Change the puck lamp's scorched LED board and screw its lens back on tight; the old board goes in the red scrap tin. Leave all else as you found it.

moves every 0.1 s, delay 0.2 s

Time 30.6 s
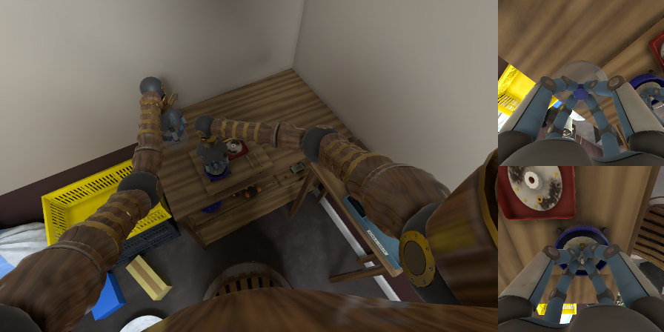C560 R460741390500600500468500405014t500485679i519500678m500519679r485500679e549639345 L413724420500600500588500548024t500521677i521500677m500477678r477501678e426647316

Rt500499500i501500500m500501500r499500500
Rt500499500i501500500m500501500r498500500
R501500499t500498500i502500500m500502500r498500500
R501498499t500497500i502500500m500503500r497500500
R501495499t500491500i507500500m500508500r491500500
R501491499t500487500i512500500m500512500r486500500
R501485498t500487500i513500500m500512500r486500500 Lt499491495i490500495r508500496
R502477499i508500500m500507500
R505472501t500496500i503500500 L501498498
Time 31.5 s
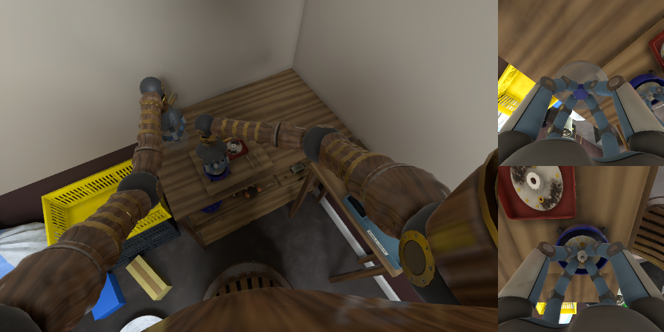C560 R460739390500600500468500405032t500475679i526500679m500526679r476500678e550638346 L413724420500600500588500548024t500521677i521500677m500477678r477501678e426647316

R515473505 L505499496
R526477510 L511499492
R536482515e527492505 L520499487
R542487517e529492503 L528500482
R545489517e529494501 L535500478
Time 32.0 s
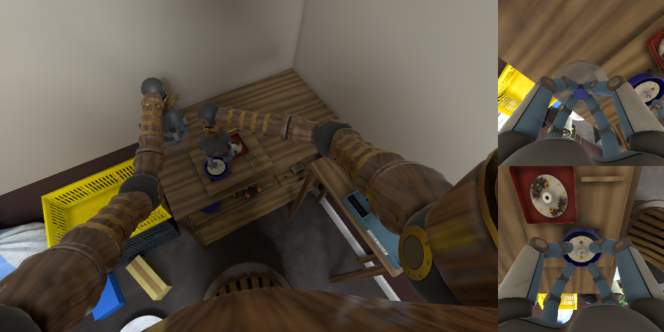C560 R467726393500600500468500405047t500466679i534500679m500533679r467500679e559636348 L416724419501600500588499548024t500521677i521500678m500477678r477500678e427648314

R544490517e528494500 L540501475t499490495i489501494m501515493r509500496
R544490518e527493500 L541501474t499489494i486501493m501517492r511500495
R544490518 L541501474t499487493i484500491m501518490r513500493
R543490518 L541501474t499487493m500519490
R541490517 L540502475t499487493
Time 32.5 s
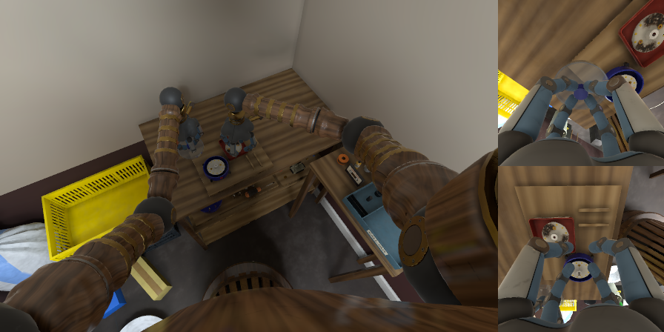C560 R490720403500600500468500405047t500466679i534500679m500533679r467500679e578632347 L434724407500600501588500548024t500521677i521500677m500477678r477500678e434659301

R538491516 L538503476t499487493
R532492513 L534505478t499487493
R522494508 L526510483t499487493
R512496504 L516513488t499488493r513501494
L506513494t499488493
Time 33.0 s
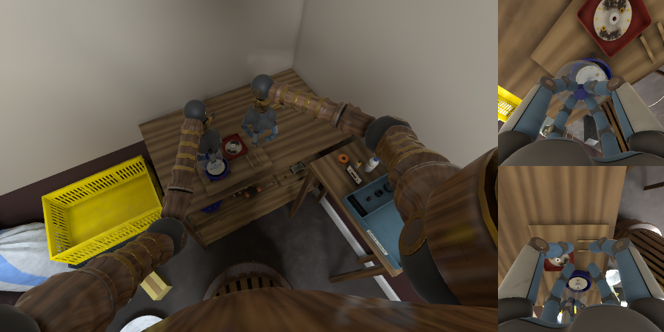C560 R512716412499600500468500405047t500466679i534500679m500533679r467500679e591629344 L455726393500600500588500548024t500521677i521500677m500477678r478500677e441666289

R499499500 L501509498t499488493i485500492m500518490r512501494
Lt499489494i488500494m501516492r511500495
R500499499 L499500499t499491495i491500495m501513493r508500496
Lt499491495
Lt499491495
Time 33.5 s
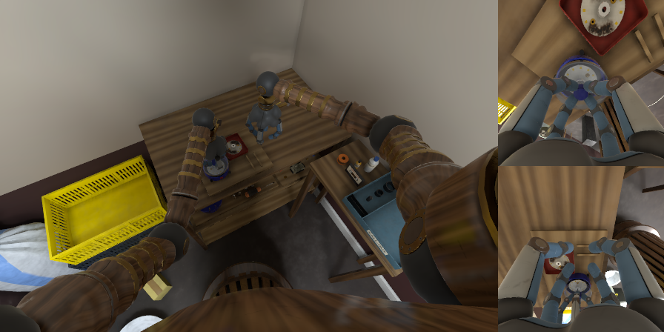C560 R515715413500600500468500405047t500466679i534500679m500533679r467500679e592628344 L460732390500600500588500548024t500521677i521500677m500477678r477500678e442667287

Lt499491495
hold
R498499499 L498499499
R497499499
hold
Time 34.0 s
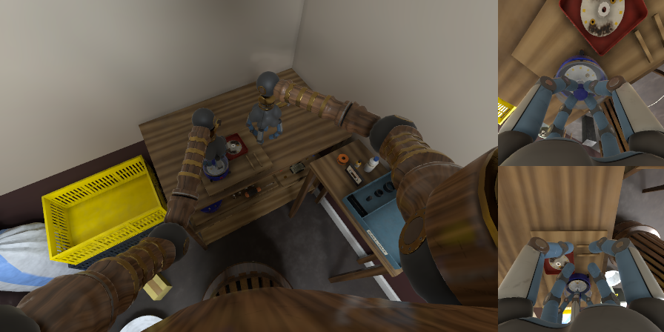C560 R516715414500600500468500405047t500466679i534500679m500533679r467500679e592628344 L460732390500600500588500548024t500521677i522500677m500477678r478500677e442667287

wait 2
L499500499
L499502499
L499504499
L499504499
L499504499
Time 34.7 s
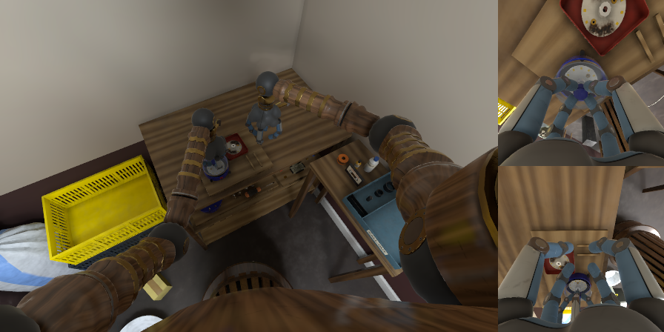C560 R515715414500600500468500405047t500466679i534500679m500533679r467500679e592628344 L460733390500600500588500548024t500521677i522500677m500477678r478500677e442667287

L499505498t499491496i490499496m500514493r508501497
L500504498500502500500t499491496
L500502499501509500500t499491495
L499500499501520500500t499490495i489499495r508501496
L499500498500534500500t499491495i490500495
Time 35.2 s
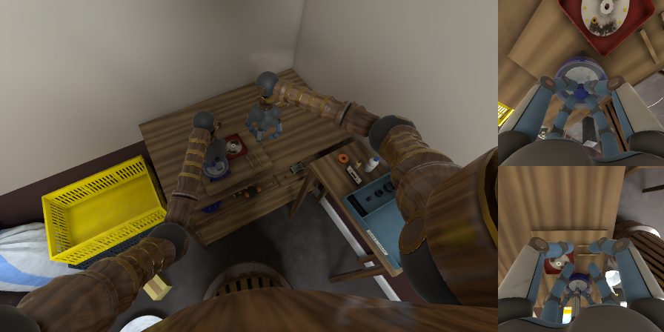C560 R515715414500600500468500405047t500466679i534500679m500533679r467500679e592628344 L460736390500600500588500547025t500521678i522500678m500477678r477500678e442667287

L499500499500545500500t499489494i488500494m501516492r511500495
L499500499500549500500t499488493i485500492m500518490r512500494
L499500499500549500500t499487493i484500492m501519490r514500493
L499499499500549500500t499487493
L498499499500549500500t499487493i485500492
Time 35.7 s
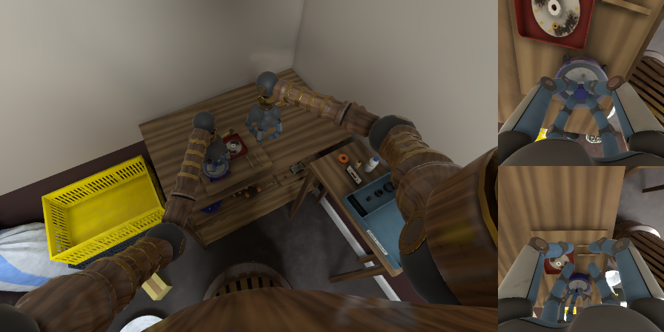C560 R515715414500600500468500405047t500466679i534500679m500533679r467500679e592628344 L460736390500600500598500481024t500521677i521500678m499478678r477501678e439667287

L498499499500547500500t499487493r514499493
L499499499500541500500t499487492m501518490
L499499499500524500500t499487492
L499499499500508500500t499487492
Lt499489494i488500494m501515492r511499494
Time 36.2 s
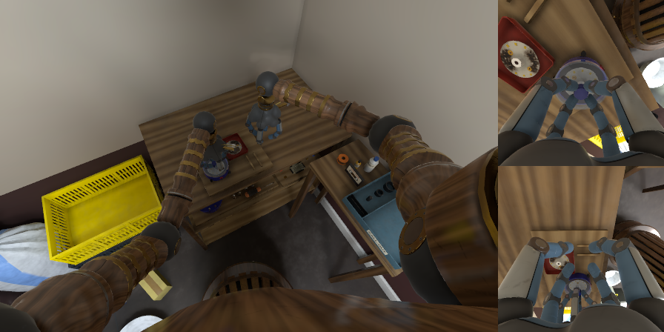C560 R515715414500600500468500405047t500466679i534500679m500533679r467500679e592628344 L460736390500600500547500411024t500521678i521500678m500478678r477501678e436667288

Lt499490495i490500495m501513493r509499495
Lt499492496i492500496m501511494r508500496
Lt500497499i497500499m500504499r503500499
L499498499500501500500t500500499i500499500m500499500r499500500
L499496499499500501500t500501500i501500500
L499494499499499502500t500501499i501500499m500498499r498500499
L498493499499500502500t500502499i502500499m500498499r498500499
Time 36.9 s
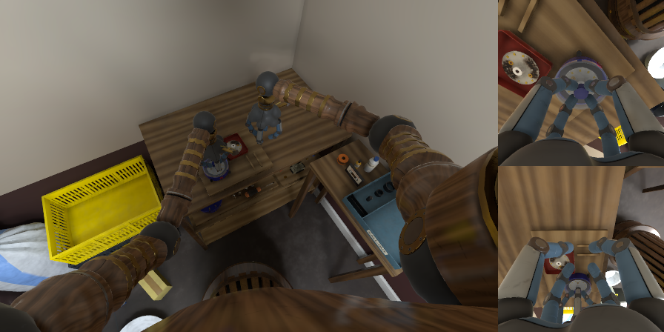C560 R515715414500600500468500405047t500466679i534500679m500533679r467500679e592628344 L460736390500600500540500408026t500523678i522500678m500477678r476501678e436667288

L496494498499500502500t500505499i506500499m500494500r494500500
L494497496499500503500t500512501i513500501m500488501r488499501
L494500496499500503500t500517501i517500501m500484501r484499501
L495503496499500502500t500519501i519500501m500481501r481499501
L497505496499500502500t500519501i519500501m500480501r481500501
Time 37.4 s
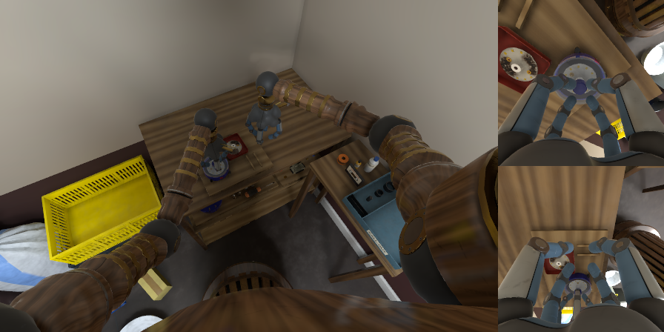C560 R515715414500600500468500405047t500466679i534500679m500533679r467500679e592628344 L458733390495600498540500408039t500529677i529500678m500471678r470501678e436666289

L500503488499500503500t500518501i520500501m500480501r481500501
L502500478i514500500m500486500
L494501467499500501500i512501500r492500500
L481501462i509501501
L466502471i507502501
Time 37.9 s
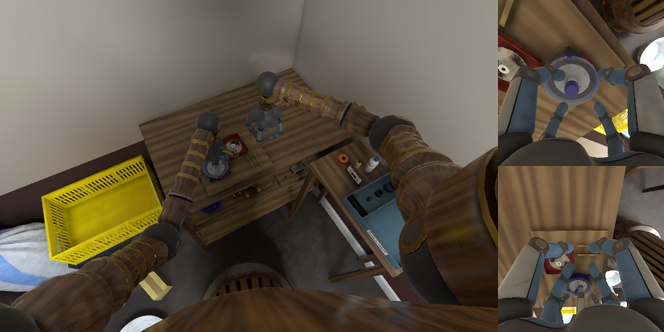C560 R515715413500600500468500405047t500466679i534500679m500533679r467500679e592628344 L457735386491600497540500408091t500556679i552499679m500445679r446500679e436668285

L456502487
L456502510
L464502530i500501500
R500500500 L485502543
L507502544i498498501e497476550
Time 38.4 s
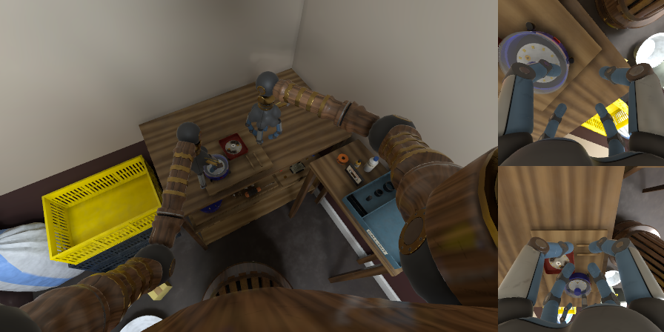C560 R515715414500600500468500405047t500466679i534500679m500533679r467500679e592629345 L440735377492600497540500408100t500559679i563502679m500440679r440500679e432672276

L529502532i497497501
L541501515
L544501491i500494502
L537501471i503495502
L517502456
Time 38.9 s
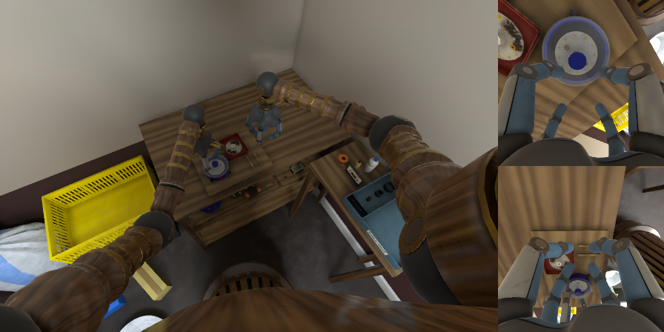C560 R515715414500600500468500405047t500466679i534500679m500533679r467500679e592629344 L447735395492600495540499408100t500559679i558503678m500440679r440500679e433663295

L496502451i504500501
L474502461i504501501
L459503477i504502501
L454503500i502503501
L459503521i501504500
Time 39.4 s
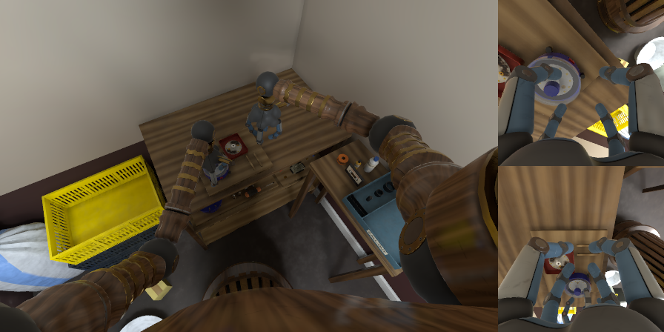C560 R515715414500600500468500405047t500466679i534500679m500533679r467500679e592629345 L451735376491600497540501408100t500559679i560496679m500440679r440500679e434672276

L477502538
L497502544i500501500
L520502538
L537502524i500497501
L544501501i501496502
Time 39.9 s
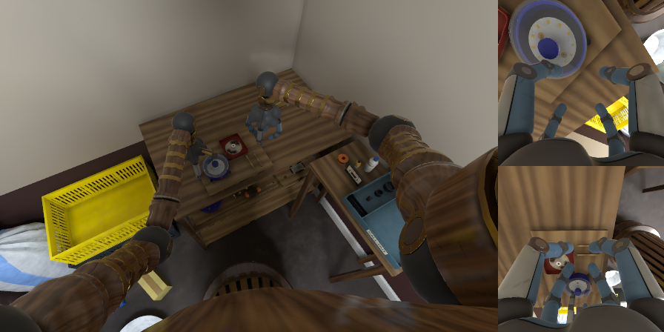C560 R515715414500600500468500405047t500466679i534500679m500533679r467500679e592629345 L437735389492600496540499408100t500559679i561503678m500440679r440500679e431667288

L542501480i503495502
L526502461i504498502
L507502452
L483502455i504501501
L465503468
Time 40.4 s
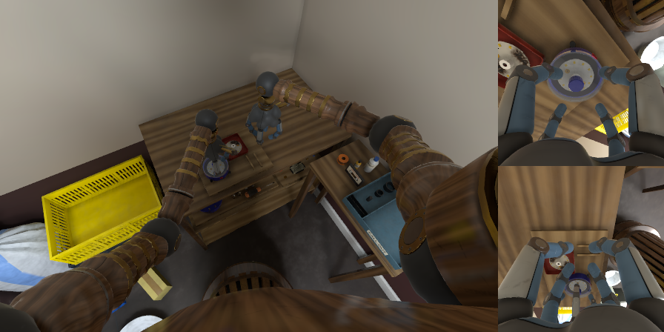C560 R515715413500600500468500405047t500466679i534500679m500533679r467500679e592629344 L456735387491600496540500409100t500559679i558498679m500440679r440500679e436667287

L455503490i503503500
L455503512
L469503532i501502500
L487502543i500500501
L510502541i500499501
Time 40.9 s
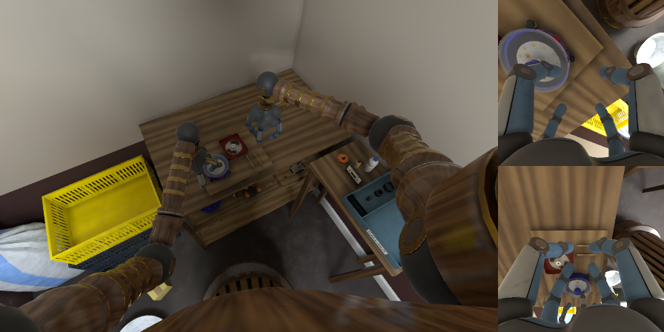C560 R515715414500600500468500405047t500466679i534500679m500533679r467500679e592629345 L439735378492600497540500408100t500559679i562501679m500440679r440500679e432672277

L529502532
L541502511i499496501
L544501490i502495502
L534501470i504496502
L519501458
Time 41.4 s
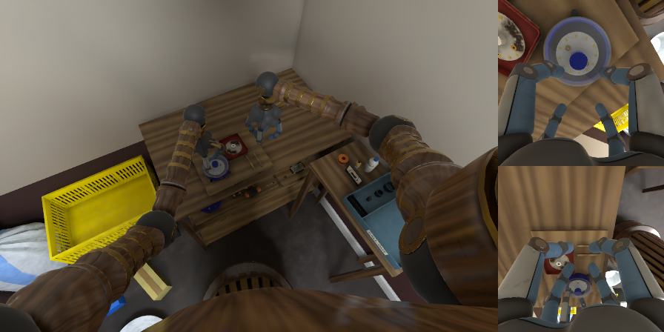C560 R515715414500600500468500405047t500466679i534500679m500533679r467500679e592629344 L447735395492600496540499408100t500559679i558502678m500440679r440500679e434663294

L504499460i504500501
L494497470i504502500
L493498484i501502499
Li499502499
hold
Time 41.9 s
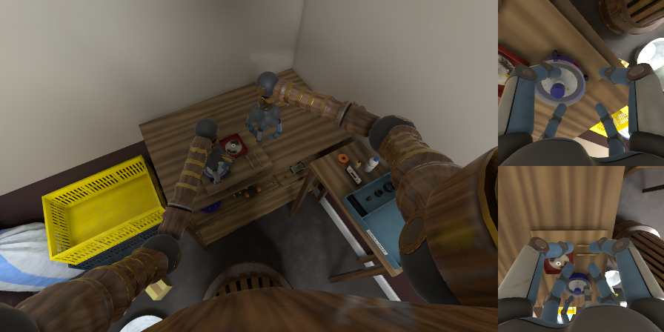C560 R515715414500600500468500405047t500466679i534500679m500533679r467500679e592629345 L455734378491600497540501408100t500559679i561498680m500440679r440500679e436671279

Li499501500
hold
Li499500500
hold
L499499498
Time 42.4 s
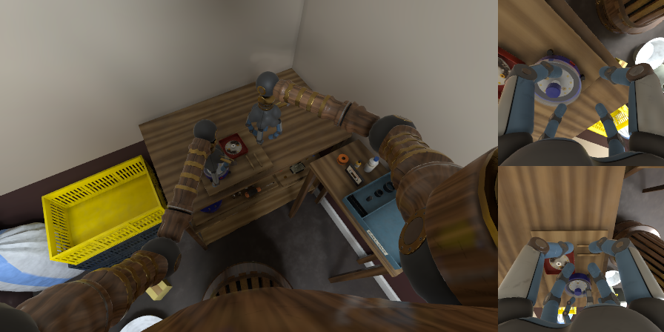C560 R515715414500600500468500405047t500466679i534500679m500533679r467500679e592629344 L455734377491599496540500408100t500559679i560500679m500440679r440500679e436671278

hold
hold
L501500504501500499500t500496500i497500500m500503500r503500500
L503501511501500498500t500491500i491500500m500508500r509500500
L505501517501500498500t500487500i488500500m500512500r512500500
L506501521501500497500t500487500i488500500m500512500r513500500
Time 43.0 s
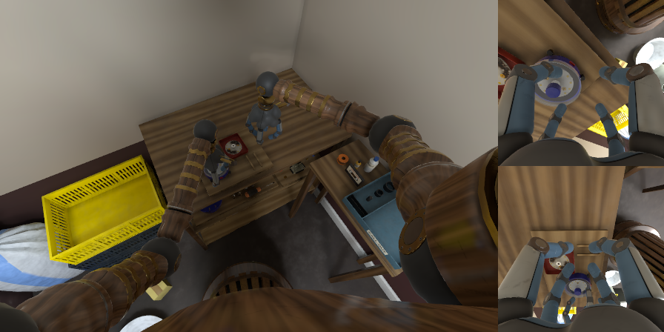C560 R515715414500600500468500405047t500466679i534500679m500533679r467500679e592629344 L455734378491600496540500408099t500559679i560500679m500440679r441500679e436671278

L506501521502500497500t500487500i487500500m500512500r513500500
L504501517502500497500t500487500i487500500m500512500r513500500
L503501510502500497500t500487500i487500500m500512500r513500500
L501500506502500497500t500487500i487500500m500512500r513500500
L499500501502500497500t500487500i487500500m500513500r513500500
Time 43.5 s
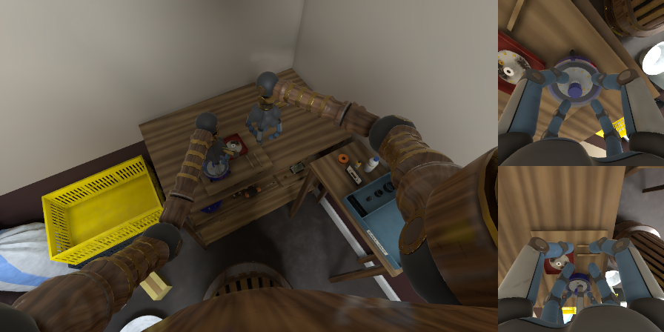C560 R515715414500600500468500405047t500466679i534500679m500533679r467500679e592629344 L459736388496600498540500408062t500539679i542500679m500457679r459500679e437667287

L499500499t500488499i487500499m500513499r514500499
L499501498501502499500t500494499i487500499m500513499r512500499
L499501499501505499500t500499499i494500499m500506499r507500499
L499502500500510500500i500500499m500502500r501500499
L499503499500516500500t500493497i492500496m500506497r508499496
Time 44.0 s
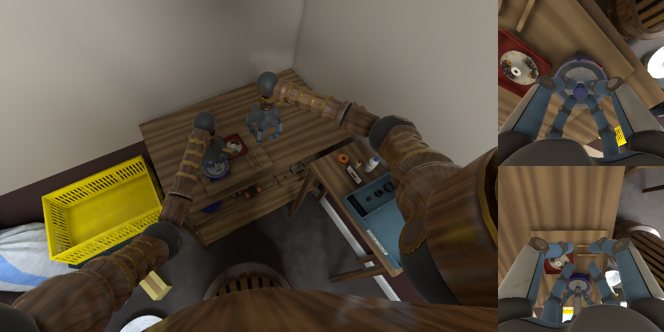C560 R515715414500600500468500405047t500466679i534500679m500533679r467500679e592629344 L460736390500600500539500408027t500522679i524500679m500475679r477500679e437667288

L499503499500522500500t500487494i484501492m501513493r516498492
L499502499500526500500t500483492i479502488m501519489r522497488
L499502499500528500500t500485492i480503489m502519489e492498505
L499502499500527500500r521496488
L499502499500523499500i481504490
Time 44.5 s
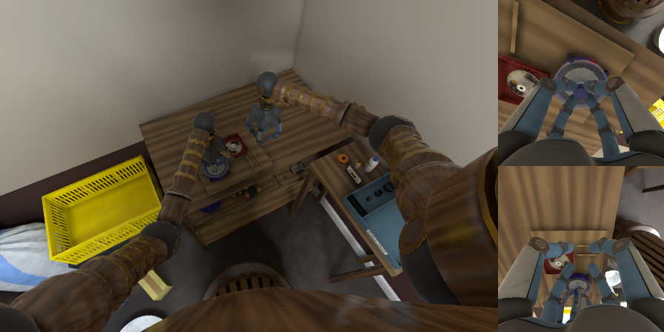C560 R515715414500600500468500405047t500466679i534500679m500533679r467500679e592629345 L460737390500600500507500400024t500521679i522498678m498477678r479502679e435667288

L499502499501518499500
L499502500501510500500i482507490m506519490r521493489
Lt500486493i482509490m508519490r521491489
Li482511490r521490489
Lm509519490r521489489
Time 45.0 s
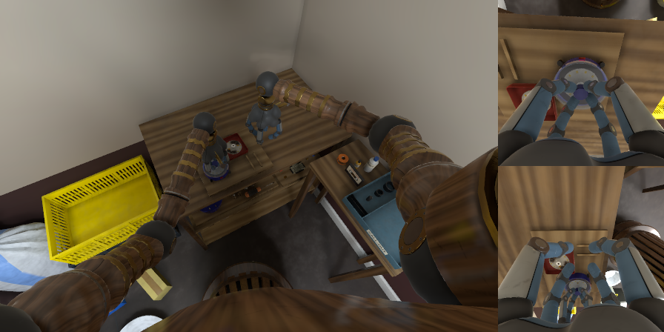C560 R515715414500600500468500405047t500466679i534500679m500533679r467500679e592629345 L460737390500600500472500404023t500520678i521495678m495478678r479505678e433666289

L498502500501500499500
L498502500501492499500i482512489m510519489r521488488
L499502500500484500500
L499501499500482500500
L499500499501485500500
L500500499501492500500
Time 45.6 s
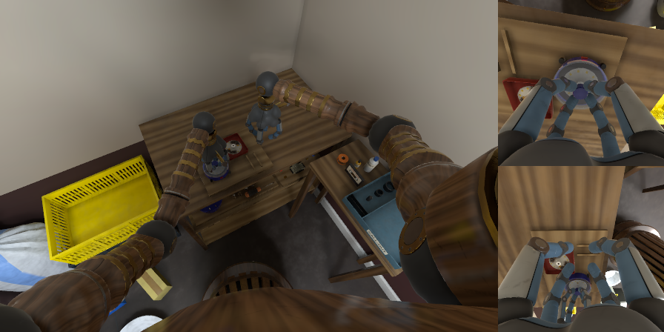C560 R515715414500600500468500405047t500466679i534500679m500533679r467500679e592629345 L460737390500600499485499401023t500520679i522498678m499478678r479502678e434666289

hold
Lt499486493i479507489m502519489r519493489
hold
Lt500489494i484504492m501514492r514496492
L500499499t500496499i494502498m501505498r505498498
L500498499t500501500i501500500m500499500r499500500
L500494499t500502500r499500500
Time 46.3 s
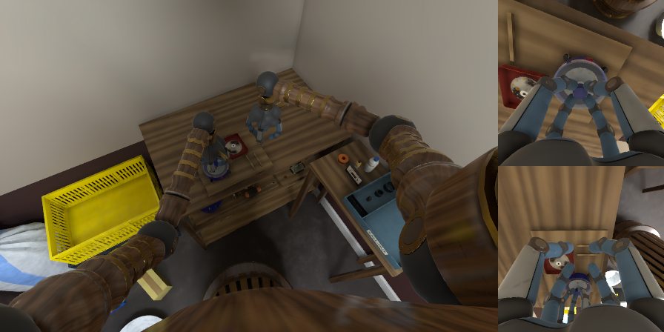C560 R515715414500600500468500405047t500466679i534500679m500533679r467500679e592628344 L460737390500600500500500400024t500520679i523501679m502477678r480499678e434667289

L500488499t500502499i502501499m501499499r499499499
L499476499t500502499i502500499m500499499r499499499
L497468500t500506500i506500500m500494500r494500500
L491466503t500511500i511499500m499488500r488501500
L485468507t500515501i515499501m499484501r484501501
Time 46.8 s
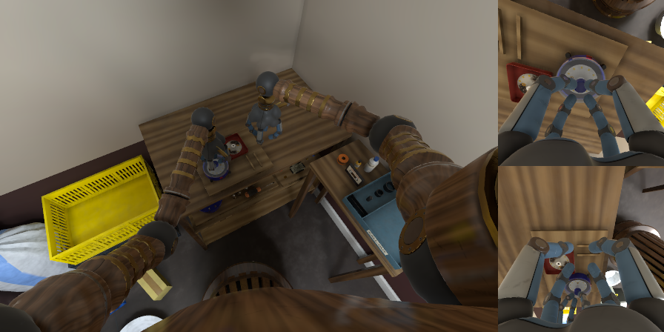C560 R515715413500600500468500405047t500466679i534500679m500533679r467500679e592629344 L459729390500600500499500400029t500524678i525501678m502475678r477499678e434667288

L477472513t500517500i518499500m499481500r481501500
L471476517t500518500i519500500m499481501r481500500
L469481517t500516500i516500500m499484500r483500500
L472485515i510500500m499491500
L480489510
